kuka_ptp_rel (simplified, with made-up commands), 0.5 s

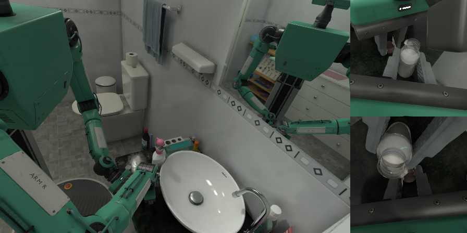R joints 51 26 -99 88 46 -63 -112, 491 -93 13, 12 2 -99, -15 99 0, 23. L joints 4 12 -66 87 -55 -35 74, 431 -104 45, 79 -46 -41, -50 -86 -1, 29. Torso joints 739. Base. Camera 487 -559 852, 10 80 -60, 99 -3 13

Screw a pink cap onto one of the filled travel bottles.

R: PTP_REL {A1 0.04, A2 0.01, A3 0.02, A4 -0.09, A5 0.09, A6 0.05, A7 -0.12}
R: GRIP(13.0)
L: GRIP(20.3)
